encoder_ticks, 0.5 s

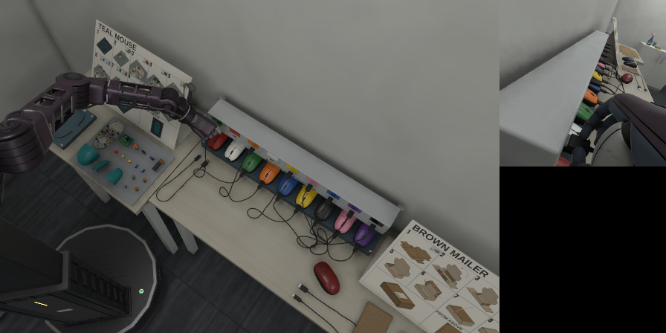R joints 60 5 107 86 -78 -33 58, 283 -597 136, 22 -32 -92, -76 -65 4, 4, tips 14 26 91, 15 50 92, 6 37 55, -8 34 50, -16 30 49. Torso joints 799. Base. Camera -418 -574 1293, 43 -9 -90, -17 -99 2
2728,2110,3267,3028,1166,1668,2708,4,14,26,91,15,50,92,6,37,55,-8,34,50,-16,30,49,799,0,0,2048

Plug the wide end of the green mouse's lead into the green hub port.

2726,2110,3265,3021,1161,1673,2721,0,18,50,74,20,28,74,6,37,55,-8,34,49,-16,30,49,799,0,0,2048
